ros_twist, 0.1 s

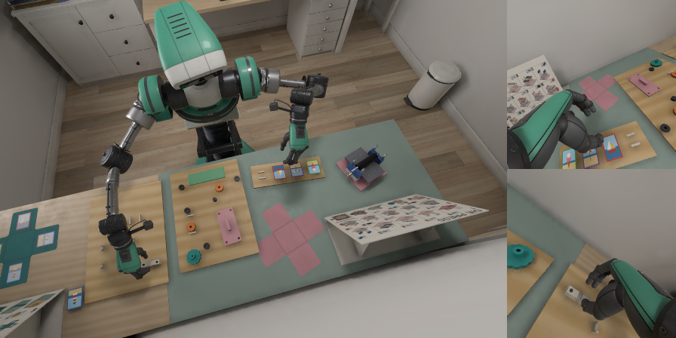R 706 -347 76, 0 0 -100, 100 -4 0, 29, tips 15 25 124, 23 68 126, 6 69 125, -10 40 67, -22 39 60. L 470 255 211, 0 -32 -95, -100 0 0, 43, tips 15 -17 125, 24 -76 125, 6 -76 126, -10 -40 66, -21 -39 59. Base. Camera 883 60 1021, -43 7 -90, 24 97 -4

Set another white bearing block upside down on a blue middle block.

right_twist: {linear: {x: 0.001, y: 0.000, z: -0.039}, angular: {x: 0.00, y: 0.00, z: 0.00}}
right_gripper: {position: 0.029}
right_thumb: {thumb_x: 0.000, thumb_y: 0.000, thumb_z: 0.000}
right_index: {index_x: 0.000, index_y: 0.000, index_z: 0.000}
right_middle: {middle_x: 0.000, middle_y: 0.000, middle_z: 0.000}
right_ring: {ring_x: 0.000, ring_y: 0.000, ring_z: 0.000}
right_little: {little_x: 0.000, little_y: 0.000, little_z: 0.000}
left_twist: {linear: {x: 0.000, y: 0.000, z: 0.000}, angular: {x: 0.00, y: 0.00, z: 0.00}}
left_gripper: {position: 0.043}
left_thumb: {thumb_x: 0.000, thumb_y: 0.000, thumb_z: 0.000}
left_index: {index_x: 0.000, index_y: 0.000, index_z: 0.000}
left_middle: {middle_x: 0.000, middle_y: 0.000, middle_z: 0.000}
left_ring: {ring_x: 0.000, ring_y: 0.000, ring_z: 0.000}
left_little: {little_x: 0.000, little_y: 0.000, little_z: 0.000}
cmd_vel: {linear: {x: 0.000, y: 0.000}, angular: {z: 0.00}}
